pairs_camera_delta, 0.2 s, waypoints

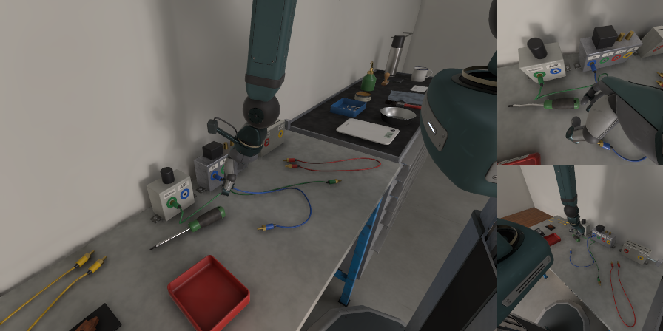R -62 74 649, -30 95 1, -10 -4 99, 18, tips 17 24 107, 17 70 108, 6 44 74. Base. Camera 504, -2 -84 -54

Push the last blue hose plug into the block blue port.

position x=+53 y=+6 z=-4 rotation rx=+13.6 ry=-23.4 rz=-9.0 grip=+1 thumb thumb_x=-1 thumb_y=-1 thumb_z=+1 index index_x=+0 index_y=+0 index_z=+0 middle middle_x=-1 middle_y=+0 middle_z=+0 | base forward=+0 left=+0 turn_left=+0.0
